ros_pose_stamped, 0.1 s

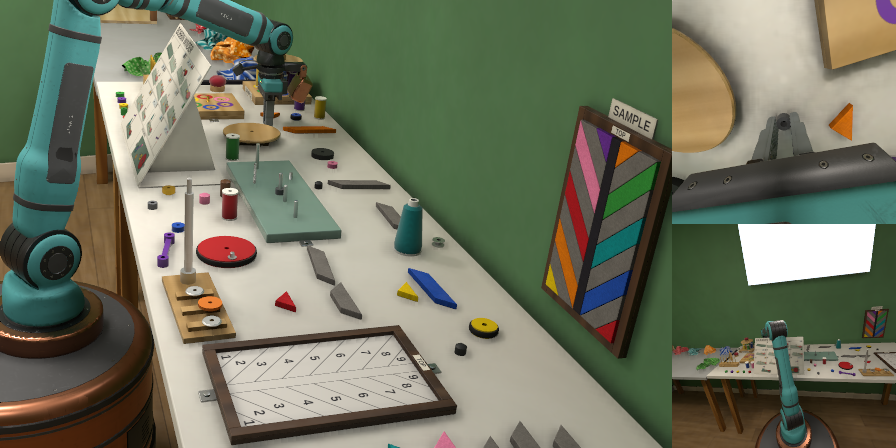R 715 111 15, 0 0 -100, 38 93 0, 18. Base. Camera -451 -1692 690, 57 71 -41, 80 -59 8
pose: {position: {x: 0.7151, y: 0.1111, z: 0.0149}, orientation: {x: -0.191, y: -0.982, z: 0.001, w: 0.000}}
gripper: {position: 0.0178}
base: {forward: 0.0000, left: 0.0000, turn_left: 0.000}

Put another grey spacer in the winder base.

pose: {position: {x: 0.7156, y: 0.1106, z: 0.0216}, orientation: {x: -0.191, y: -0.982, z: 0.001, w: 0.000}}
gripper: {position: 0.0000}
base: {forward: 0.0001, left: 0.0001, turn_left: 0.000}
